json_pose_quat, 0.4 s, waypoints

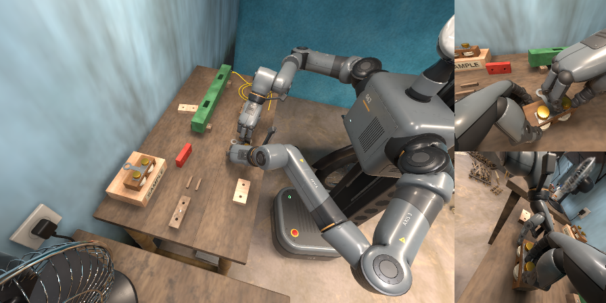R 515 -31 56, -1 -1 -100, 44 90 -1, 17, tips 16 31 124, 25 63 125, 6 64 125, -13 41 66. L 535 42 29, -20 -54 -82, -98 16 14, 43, tips 17 -17 124, 26 -77 125, 6 -77 125, -14 -43 56. Base. Camera 608 555 674, -1 -62 -78, -100 -6 6
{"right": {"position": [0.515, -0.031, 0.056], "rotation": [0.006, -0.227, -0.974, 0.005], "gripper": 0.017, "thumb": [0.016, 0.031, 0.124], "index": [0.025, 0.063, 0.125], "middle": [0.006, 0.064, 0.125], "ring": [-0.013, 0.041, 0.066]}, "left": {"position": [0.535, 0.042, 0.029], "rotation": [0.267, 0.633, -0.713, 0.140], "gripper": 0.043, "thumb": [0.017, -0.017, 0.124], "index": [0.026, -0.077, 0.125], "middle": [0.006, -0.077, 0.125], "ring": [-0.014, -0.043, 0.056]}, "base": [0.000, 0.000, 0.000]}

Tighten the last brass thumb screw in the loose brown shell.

{"right": {"position": [0.515, -0.030, 0.056], "rotation": [0.004, -0.632, -0.775, 0.004], "gripper": 0.002, "thumb": [0.017, 0.039, 0.121], "index": [0.025, 0.061, 0.123], "middle": [0.006, 0.060, 0.123], "ring": [-0.013, 0.041, 0.063]}, "left": {"position": [0.534, 0.042, 0.028], "rotation": [0.267, 0.634, -0.712, 0.139], "gripper": 0.029, "thumb": [0.020, -0.043, 0.117], "index": [0.025, -0.062, 0.122], "middle": [0.006, -0.062, 0.121], "ring": [-0.013, -0.043, 0.056]}}
